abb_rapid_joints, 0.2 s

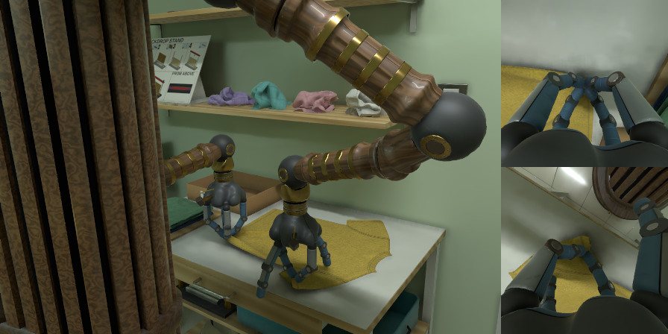R joints 92 59 -146 123 30 -72 -1, 313 -296 34, 0 0 -100, 52 86 0, 0, tips 0 -10 174, 116 0 177, 0 8 173, -116 0 177. L joints -91 9 68 94 -9 -98 -39, 499 -14 35, 0 0 -100, -48 88 0, 5, tips 0 12 175, 13 0 174, 1 -12 174, -13 0 174. Torso joints 524. Base. Camera -639 -568 617, 89 36 -28, 37 -93 -4
T_ROB_R: MoveAbsJ [92.0,58.7,-145.6,122.8,30.5,-71.8,-0.8], vmax, fine, tool0;
T_ROB_R: g_MoveTo 0.0;
T_ROB_R: Set_thumb [0.0,-10.1,173.9];
T_ROB_R: Set_index [115.7,0.0,176.7];
T_ROB_R: Set_middle [0.0,7.7,172.9];
T_ROB_R: Set_ring [-115.7,0.1,176.9];
T_ROB_L: MoveAbsJ [-91.2,9.3,67.8,94.4,-8.6,-97.7,-38.5], vmax, fine, tool0;
T_ROB_L: g_MoveTo 4.9;
T_ROB_L: Set_thumb [0.0,12.1,174.7];
T_ROB_L: Set_index [12.6,0.0,174.4];
T_ROB_L: Set_middle [0.6,-12.4,174.0];
T_ROB_L: Set_ring [-12.9,0.3,173.9];
Set_torso [523.8];
Set_base [0.0,0.0,0.0];

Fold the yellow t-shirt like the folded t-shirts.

T_ROB_R: MoveAbsJ [92.4,59.3,-146.0,124.3,30.2,-72.5,-0.1], vmax, fine, tool0;
T_ROB_R: Set_thumb [0.0,3.5,164.8];
T_ROB_R: Set_index [116.2,0.0,176.9];
T_ROB_R: Set_middle [-0.1,-13.2,157.6];
T_ROB_R: Set_ring [-115.3,0.1,177.1];
T_ROB_L: MoveAbsJ [-90.5,7.0,64.8,96.4,-6.3,-99.2,-36.2], vmax, fine, tool0;
T_ROB_L: g_MoveTo 0.0;
T_ROB_L: Set_thumb [0.0,-2.3,165.2];
T_ROB_L: Set_index [-11.2,0.0,157.3];
T_ROB_L: Set_middle [-0.4,9.8,158.6];
T_ROB_L: Set_ring [9.4,0.2,158.4];
